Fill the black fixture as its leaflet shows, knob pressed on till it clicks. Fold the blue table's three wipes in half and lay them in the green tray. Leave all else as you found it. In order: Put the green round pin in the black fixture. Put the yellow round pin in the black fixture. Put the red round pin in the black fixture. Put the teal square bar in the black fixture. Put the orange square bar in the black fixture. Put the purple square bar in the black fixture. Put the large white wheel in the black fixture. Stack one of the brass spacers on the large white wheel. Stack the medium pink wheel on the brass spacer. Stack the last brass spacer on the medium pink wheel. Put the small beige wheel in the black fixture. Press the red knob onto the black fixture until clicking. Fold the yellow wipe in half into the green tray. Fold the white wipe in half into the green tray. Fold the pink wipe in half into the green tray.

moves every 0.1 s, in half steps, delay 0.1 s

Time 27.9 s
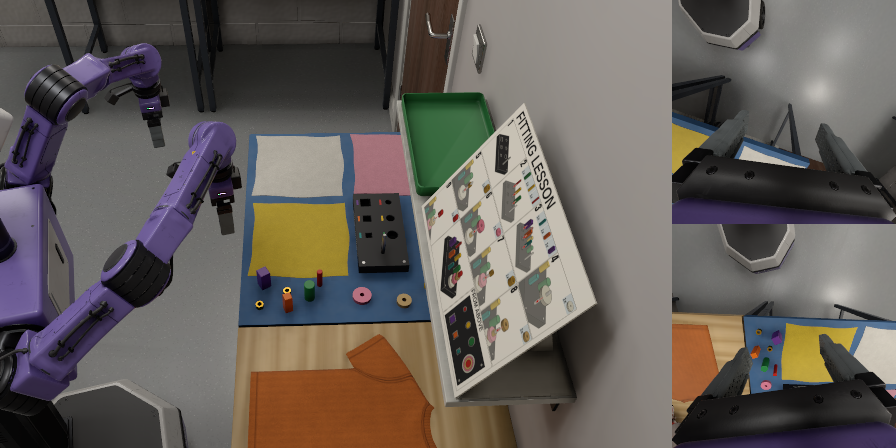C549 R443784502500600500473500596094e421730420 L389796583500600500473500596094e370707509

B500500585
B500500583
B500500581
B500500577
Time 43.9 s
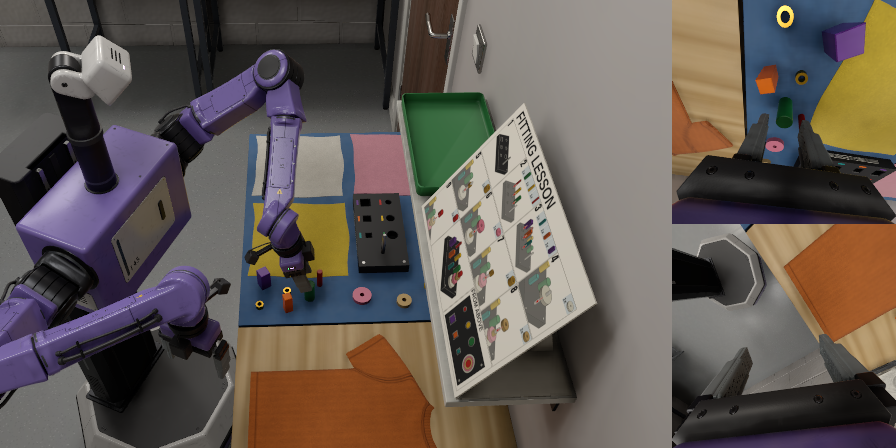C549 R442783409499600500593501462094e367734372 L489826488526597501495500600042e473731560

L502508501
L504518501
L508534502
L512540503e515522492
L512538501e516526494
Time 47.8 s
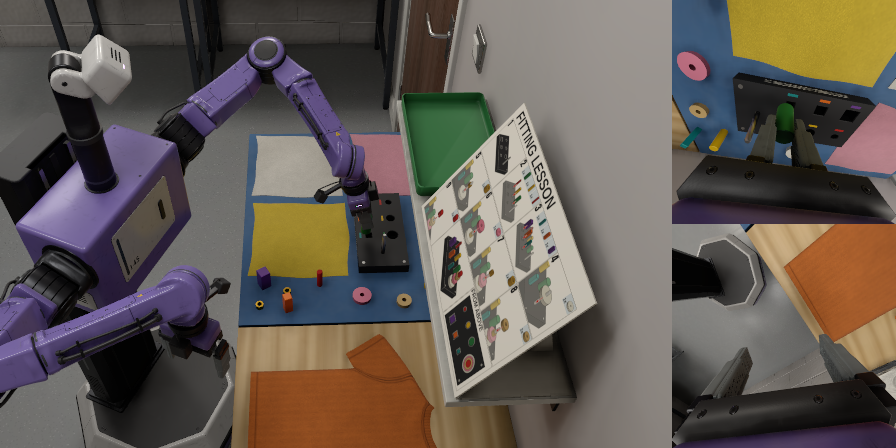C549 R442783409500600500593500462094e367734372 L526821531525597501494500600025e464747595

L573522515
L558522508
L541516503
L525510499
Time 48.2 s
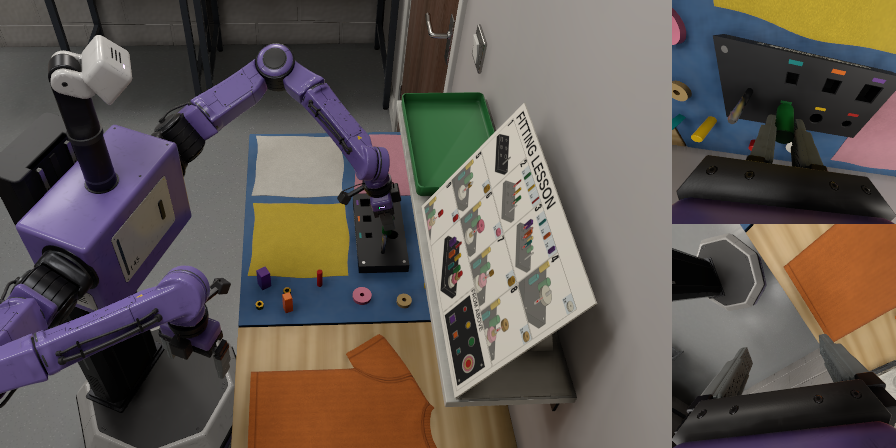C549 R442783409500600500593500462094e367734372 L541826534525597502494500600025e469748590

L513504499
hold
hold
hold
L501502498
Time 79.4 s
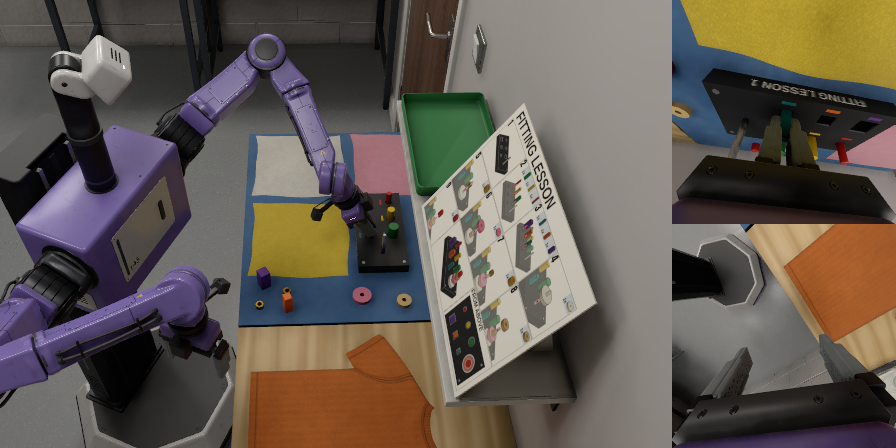C549 R442783409500600500593501462094e367734372 L529833533547588502495500600013e463743593

hold
hold
hold
L500502500500500500517
hold
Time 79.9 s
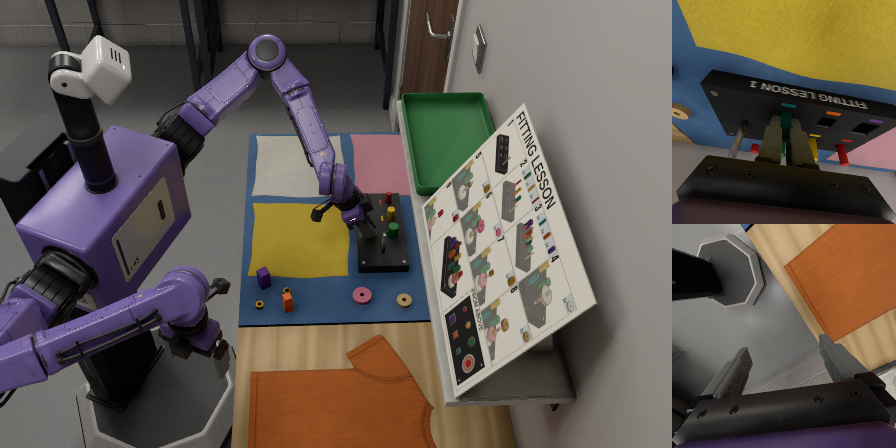C549 R442783409500600500593501462094e367734372 L529834533547588502495500600013e464743593

hold
hold
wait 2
L496494501499500502508
L490488499
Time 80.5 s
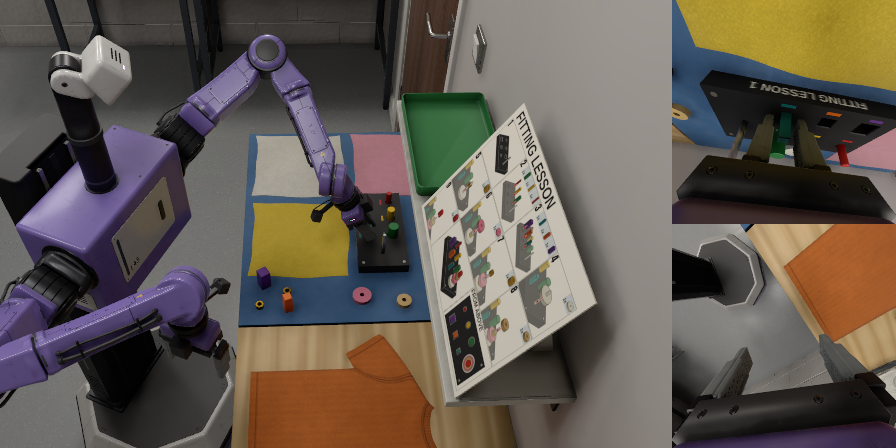C549 R442783409499600500593501462094e367734372 L529834533547588502495500600030e464743593

L478476498501500504500
L468466497500500506500
L456460485499498510500
L450464473499496512500
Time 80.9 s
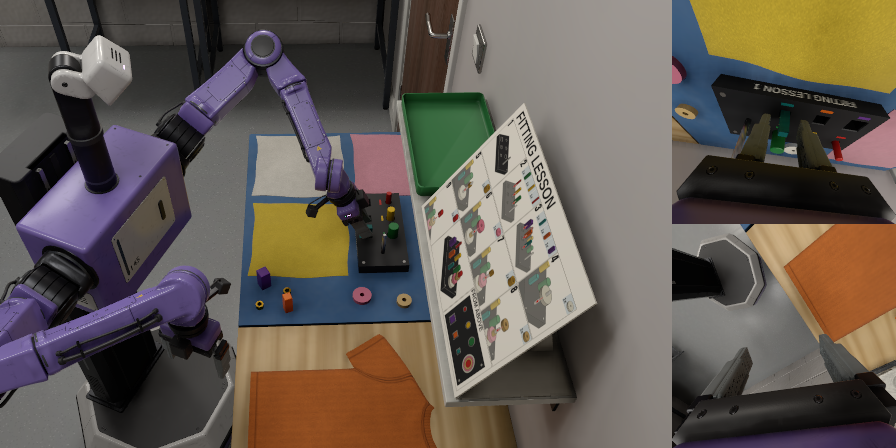C549 R442783409499600500593501462094e367734372 L525829533544590502495500600038e461741595

L442476454499492512500e503468474
L441486439498488514500e515464456
L440494428496486513500e521462442
L440496426496486513500e521462435
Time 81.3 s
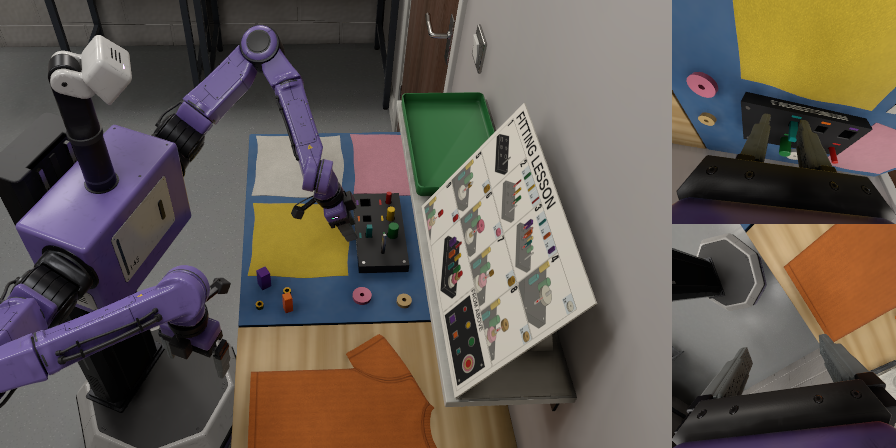C549 R442783409499600500593501462094e367734372 L514825525537593503489501599038e461736591

L440498426496486513500e519466435
L442496427496486513500e517470434
L442496427496486513500e515474434
L442496427496486513500e515476435
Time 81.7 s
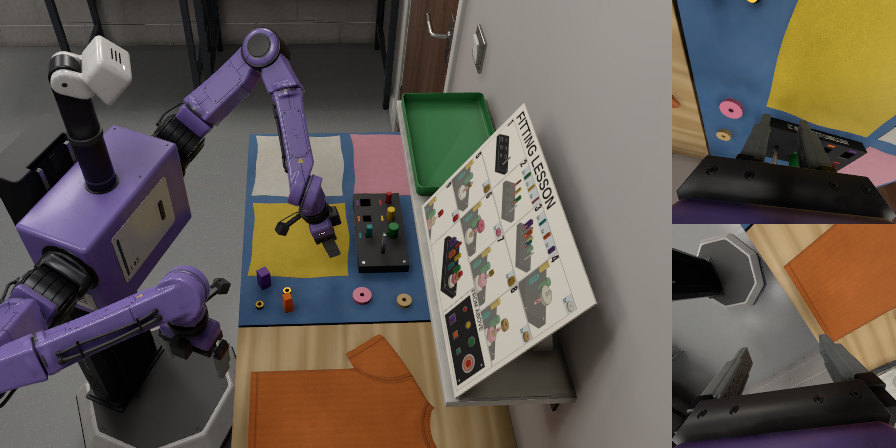C549 R442783409499600500593501462094e367734372 L503824511529596505480501598038e464729579

L440496426496486513500e513480435
L440496426496488513500
L440498428496488515500
L441496429496486515500e505490439
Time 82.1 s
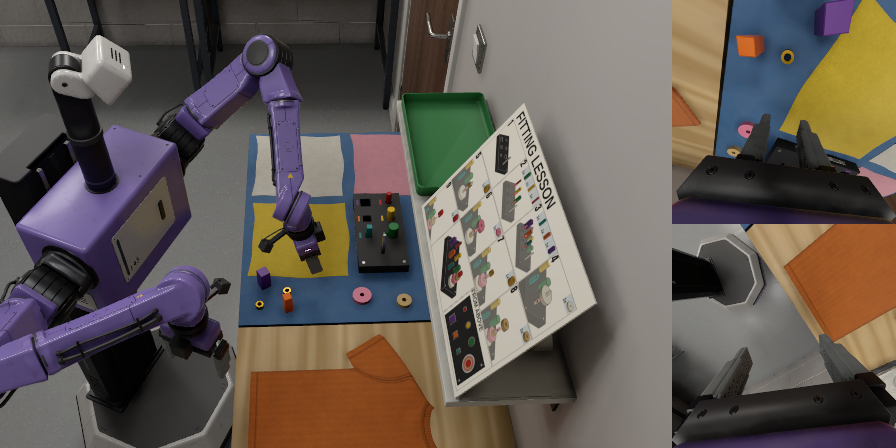C549 R442783409499600500593501462094e367734372 L492824498520598505471501596038e466725566

L442496427496486513500e507494440
L443502429496486513500
L455520439495490509500
L470542454496494505500
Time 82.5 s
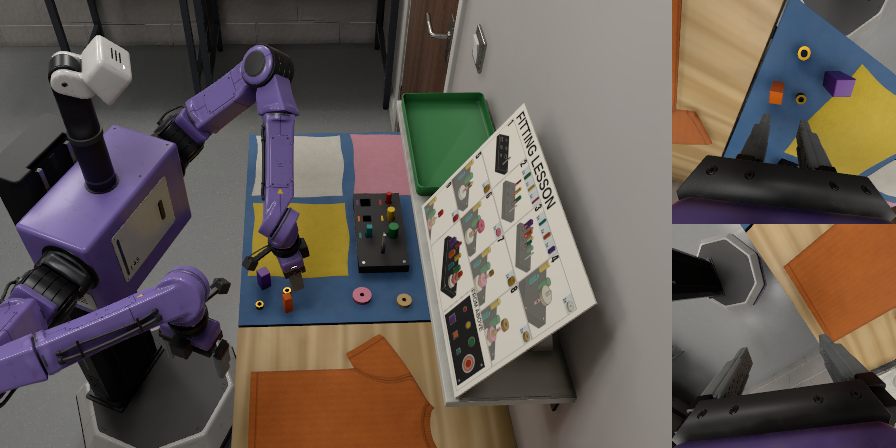C549 R442783409499600500593501462094e367734372 L481823485511599505463500593038e467723554

L486554471
L496554486e520526468
L499542496
L500528500
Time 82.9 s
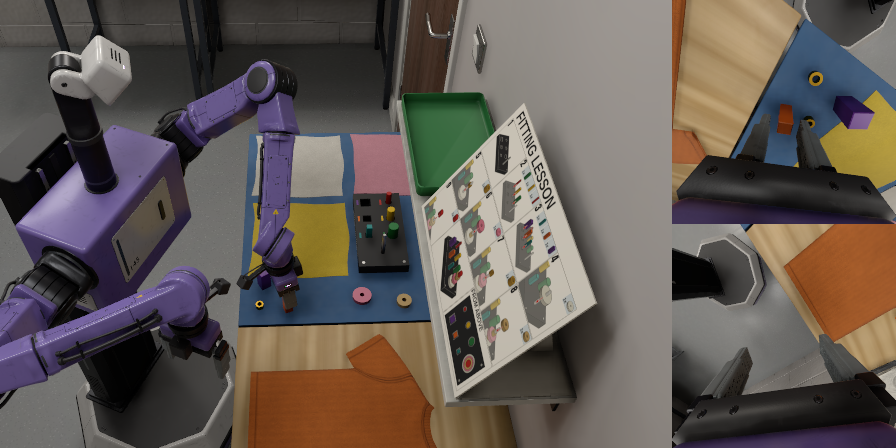C549 R442783409500600500593501462094e367734372 L478833480510599504461500592038e470726544

L501514502
hold
hold
L500500500
hold
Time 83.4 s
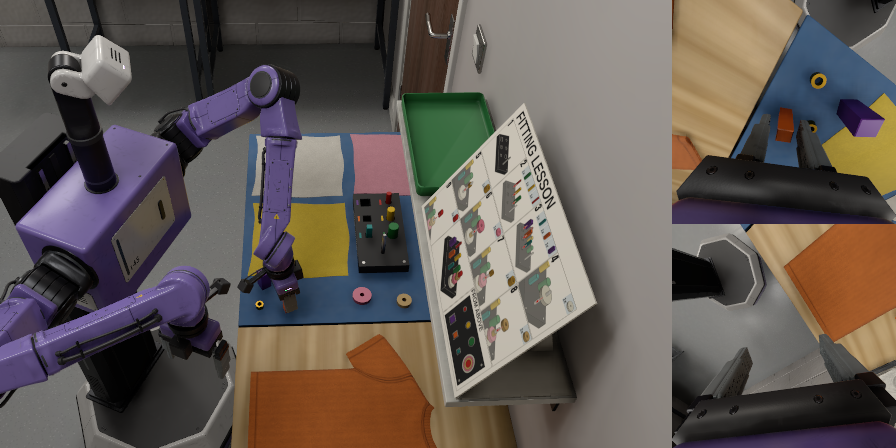C549 R442783409500600500593501462094e367734372 L478835480510599504461500592038e471728543

L500500500500500500462
hold
hold
hold
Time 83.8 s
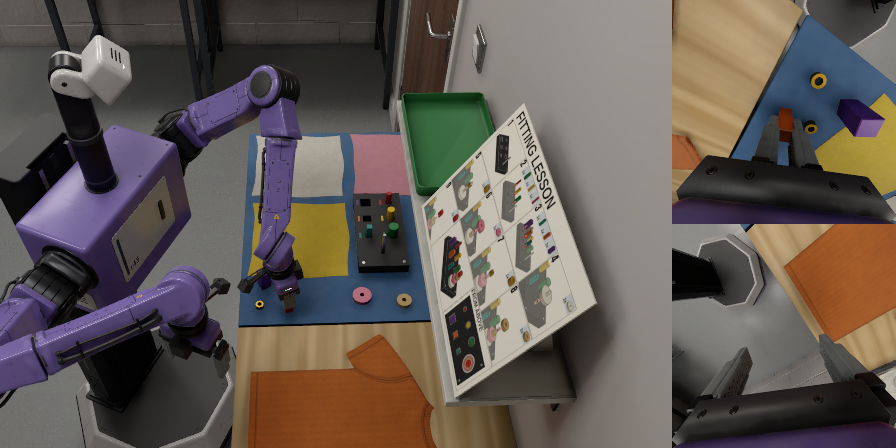C549 R442783409499600500593501462094e367734372 L478835480510599504461500592018e471728543

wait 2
L500492500
L500484500
L501468502
L506456508
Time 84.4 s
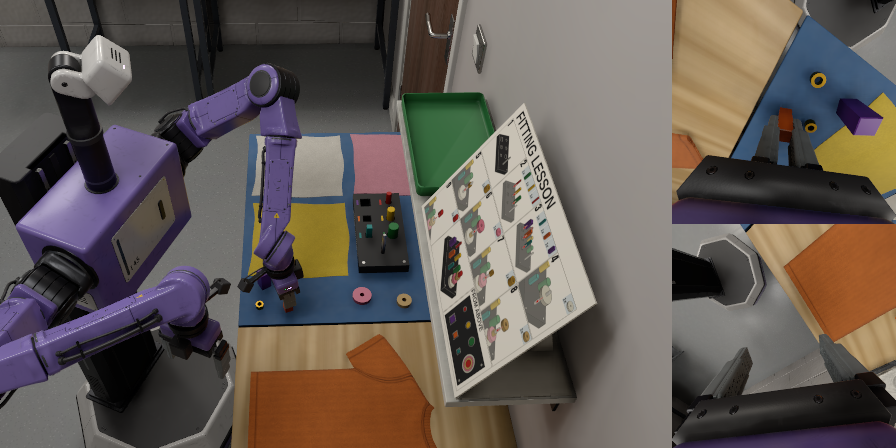C549 R442783409499600500593501462094e367734372 L478834480510599504461500592018e471727543

L516454525500504500500e490488547
L525464543499506502500e496498563
L537480565501510502500e501508577
L544492577502512501500e499512583
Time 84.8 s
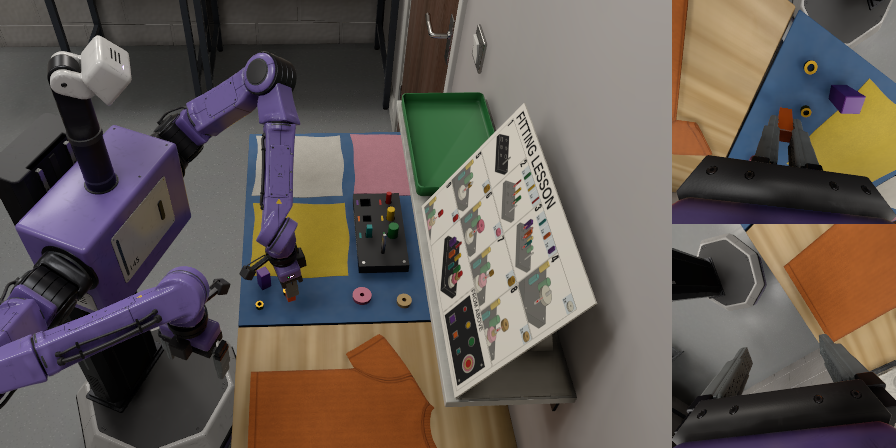C549 R442783409500600500593501462094e367734372 L481827483510599503463501593018e469725551

L546498584502514501500e495518588
L546500586500514500500e491522589
L548498587501512498500e487524588
L548498585501512498500e484528585
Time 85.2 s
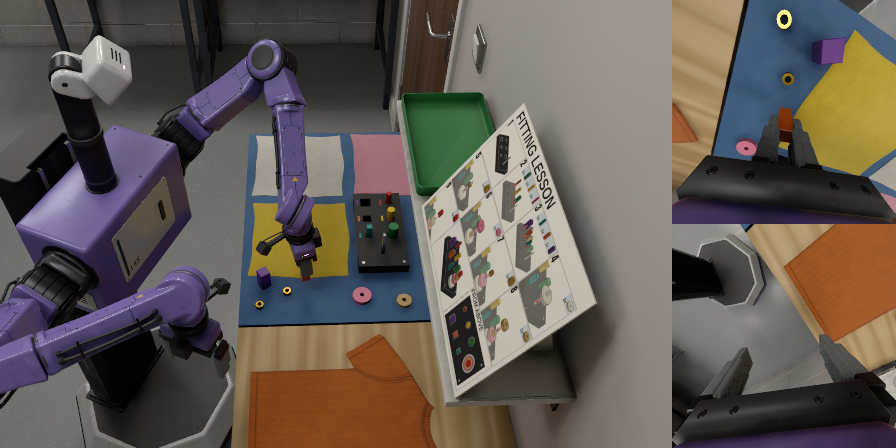C549 R442783409499600500593501462094e367734372 L489826498509600502471500596018e469728567

L548498585502514499500e481532580
L548500585502514501500e480538577
L548498585502514501500
L548498585502512501500
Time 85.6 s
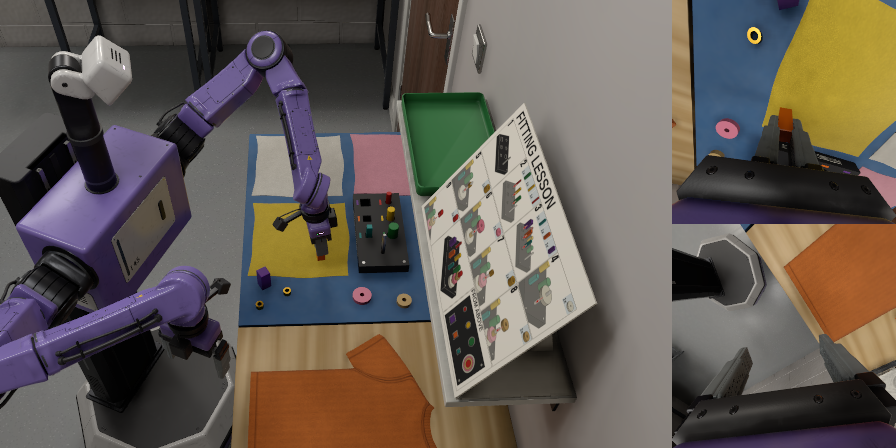C549 R442783409499600500593501462094e367734372 L497825512510600502479501598018e465734583

L548498587501512498500
L548500587501512498500e470544562
L548500585502514499500e473550557
L551500583502514501500
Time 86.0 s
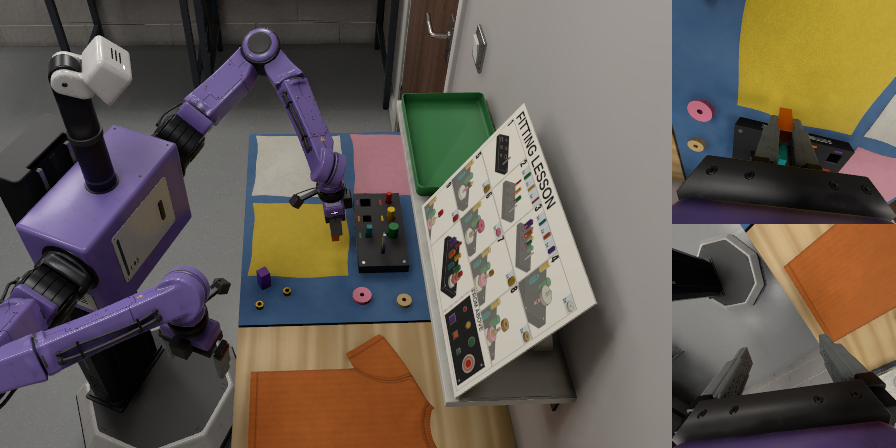C549 R442783409500600500593501462094e367734372 L507825529510600500488501599018e460742596

L558502573502510501500
L566506561
L564508544
L558508531
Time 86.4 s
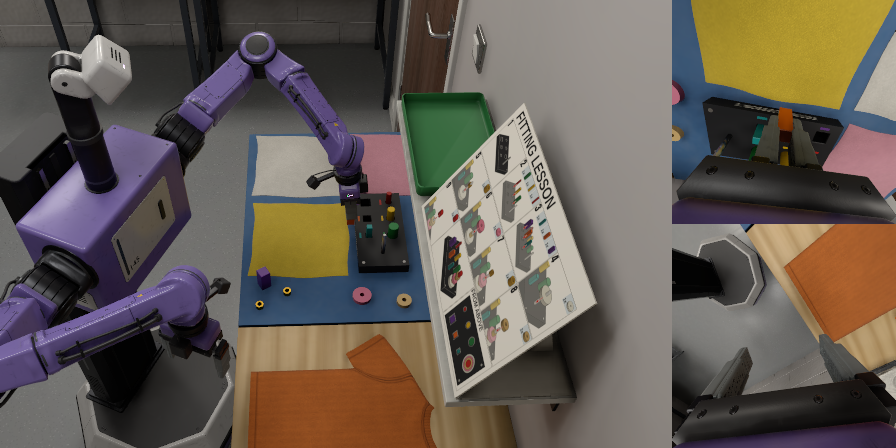C549 R442783409500600500593500462094e367734372 L518826543509600500495500600018e458748602

L542506520
L528504512
hold
L506498502
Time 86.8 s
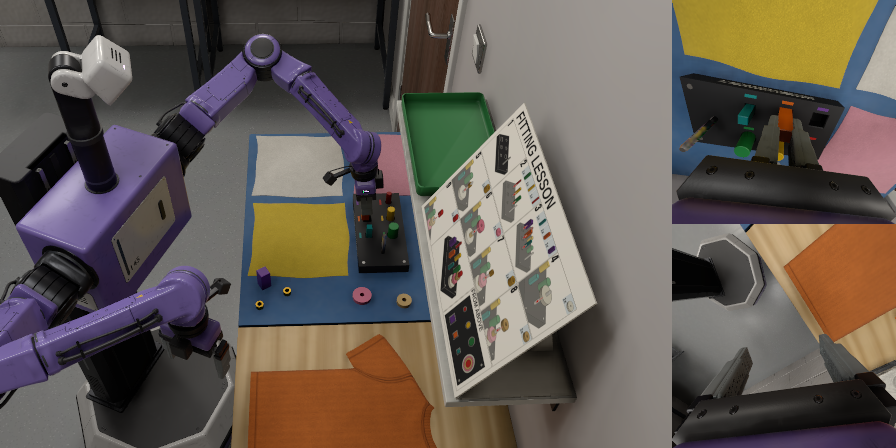C549 R442783409499600500593501462094e367734372 L526828547509600501495500600018e460748600

hold
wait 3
L500504500
L500508500
L502510501
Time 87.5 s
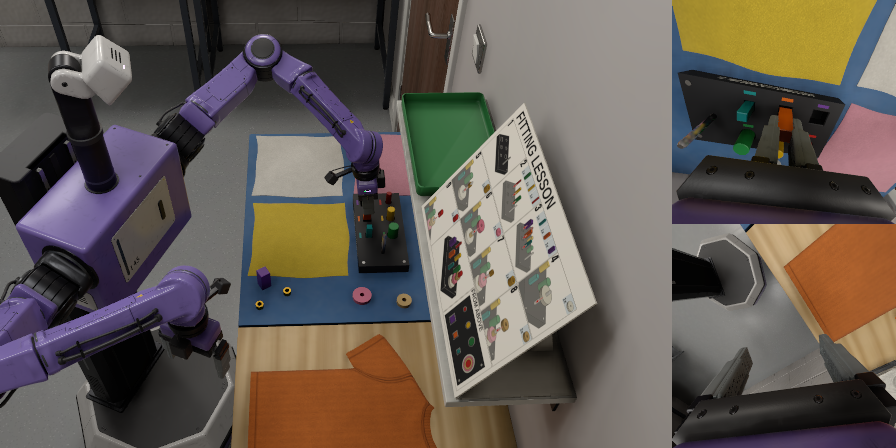C549 R442783409499600500593501462094e367734372 L527827548510600501494500600018e460748599

L500512500
L500512500
L500512500
L500510500e501510502
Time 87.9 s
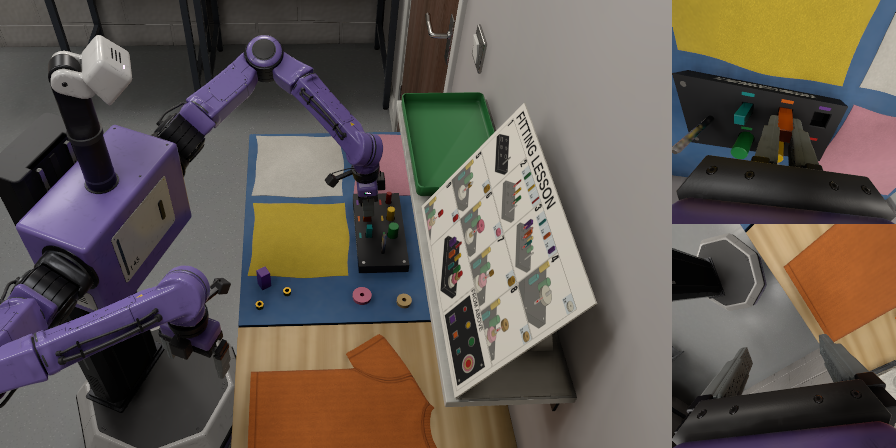C549 R442783409499600500593501462094e367734372 L527830548510600501494500600018e461748599

L500510500
L500512500
L500512500
L500512500
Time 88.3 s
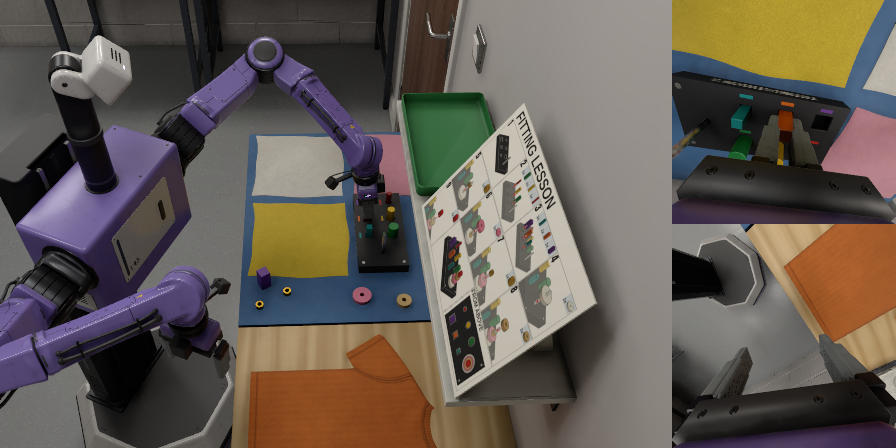C549 R442783409499600500593501462094e367734372 L527832548510600501494500600018e461750599

L500510500
hold
hold
L500502500500502500516
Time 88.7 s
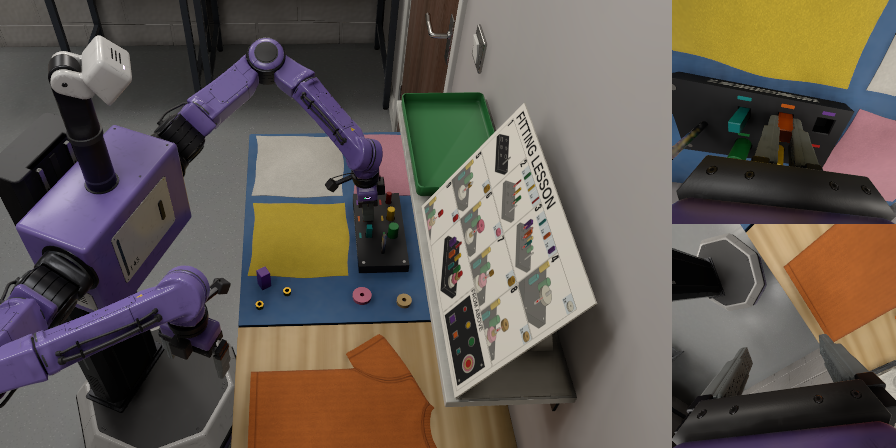C549 R442783409500600500593501462094e367734372 L527834548510600501494500600018e462750599

hold
L500502500500500500500
hold
hold
hold
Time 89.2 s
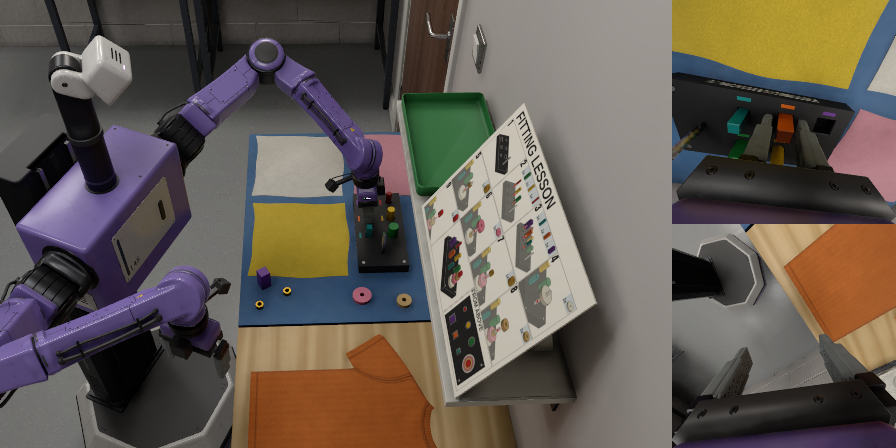C549 R442783409499600500593501462094e367734372 L527834548510600501495500600034e462750599

L496494501500500500510
L490488499
L480476498
L470464495499500502500
L458460488499498502500
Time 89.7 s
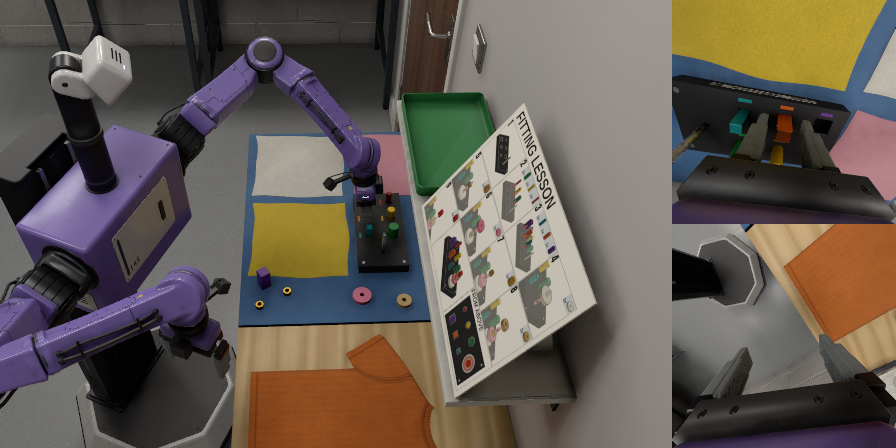C549 R442783409499600500593501462094e367734372 L526832548510599501495500600044e461750600

L447464476499494504500
L439476459499488504500e488490507
L434488448499484504500e497484495
L432496441499482504500e504476487
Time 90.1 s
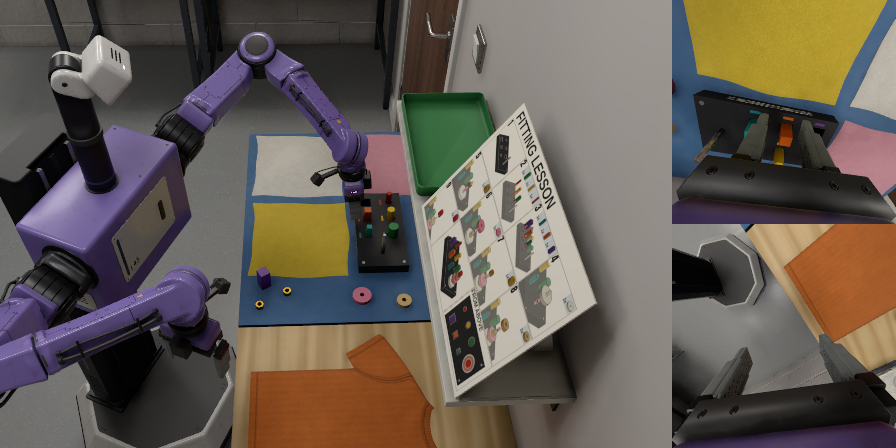C549 R442783409499600500593501462094e367734372 L517825544509600500491501600044e457749603

L430498438499482504500e506470481
L430496438499482504500e509466476
L430496438499480504500e510466472
L430496440499480504500
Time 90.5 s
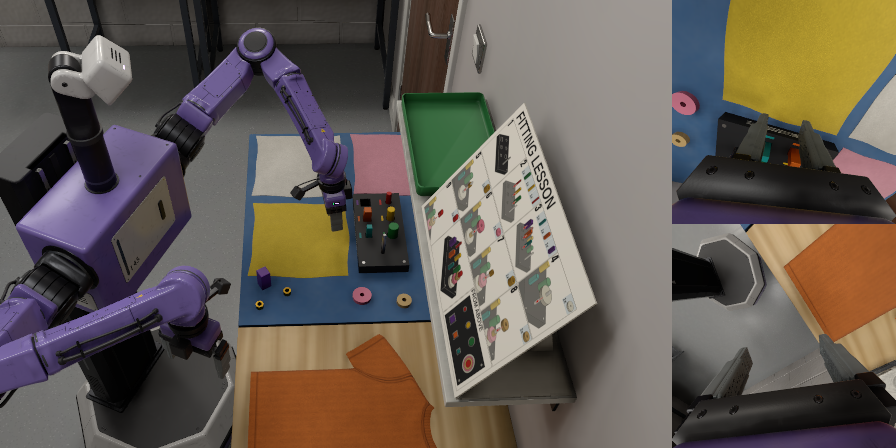C549 R442783409499600500593501462094e367734372 L504825533507600501480501598044e457744600

L430498438499482504500
L430496438499482504500
L430496438497482503500e513462456
L430496438497482503500e513466454
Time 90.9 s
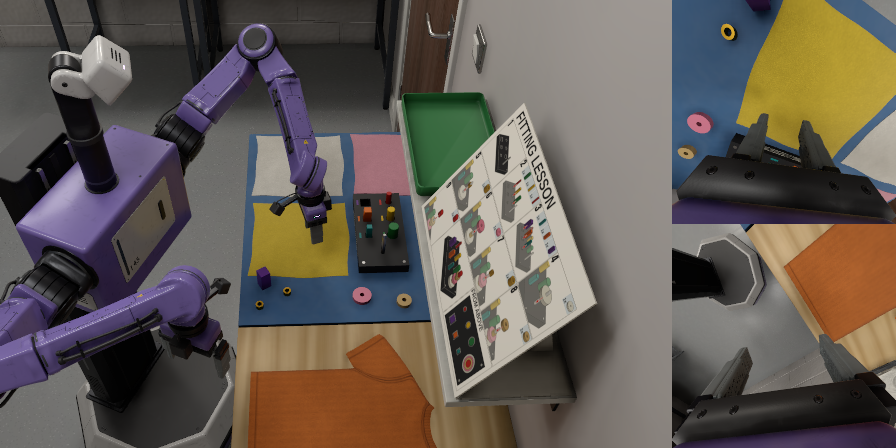C549 R442783409499600500593501462094e367734372 L491824522505600502468500595044e459735592

L430496438497482503500e513466449
L432496439497482503500e511462441
L432496439497482503500e510464438
L432498439497482503500e509466434
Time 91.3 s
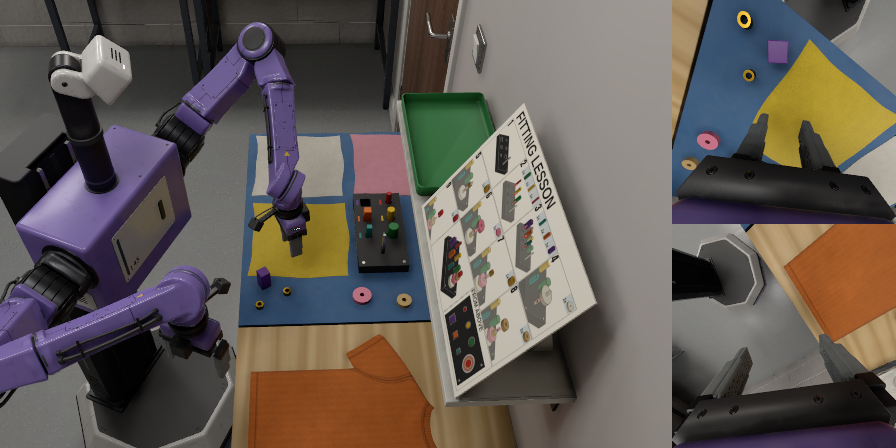C549 R442783409499600500593501462094e367734372 L478823511503600501457500590044e462728583

L434502441498482506500e507470431
L444520450499486504500e514480431
L459542461
L478554477498498501500
